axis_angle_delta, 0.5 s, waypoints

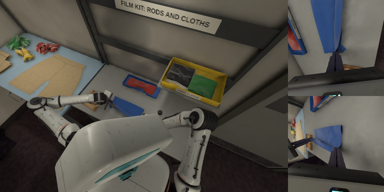R 350 112 38, 11 69 -72, -12 -71 -70, 2. L 384 375 40, 32 14 -94, -95 0 -32, 2. Base. Camera 79 -79 973, 44 22 -87, 44 -90 -1

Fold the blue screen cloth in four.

right position: -0.3 0.0 -1.0; rotation: 0.05 -0.01 1.00 0.4; gripper: 0.0
left position: -0.2 0.0 -1.1; rotation: 0.35 0.94 -0.05 0.8; gripper: 0.0
base: 0.0 0.0 0.0
